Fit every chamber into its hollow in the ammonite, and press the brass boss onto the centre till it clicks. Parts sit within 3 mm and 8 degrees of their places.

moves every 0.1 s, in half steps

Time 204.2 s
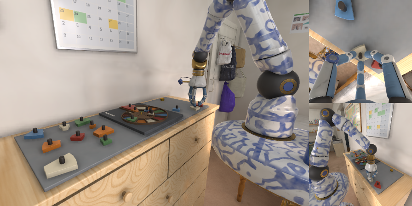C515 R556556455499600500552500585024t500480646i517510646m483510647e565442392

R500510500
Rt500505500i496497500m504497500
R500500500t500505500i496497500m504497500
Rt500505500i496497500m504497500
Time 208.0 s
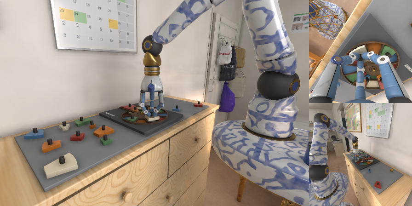C515 R497550398500600500415500552007t500489646i510506646m490506646e560444370

R502506499503504501500m510493494
R502508499503504501500
R500510500
R500510500
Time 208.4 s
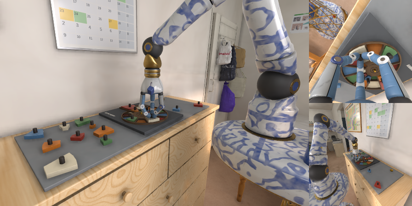C515 R497552398499600501416499554007t500489646i510506646m490505646e559445369

R500510500
hold
hold
hold
R500500500t500504498i495497497m506497497
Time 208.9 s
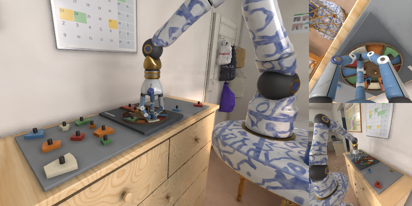C515 R497553398499600501416499554007t500489646i510506646m490505646e559445369

R500502500t500501500i499500500m501500500
Rt500499500i501500500m499500500
Rt500498500i501501500m498501500
Rt500498500i502501500m498501500
Rt500497500i502501500m497501500
Rt500497500i503502500m497501500
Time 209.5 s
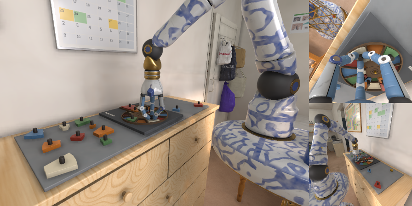C515 R497554398499600501416499554013t500486646i513507646m487507647e559445369

Rt500497500m497502500
R500496500
R500486500t500498500
R502476503t500497500i502501500m498502500
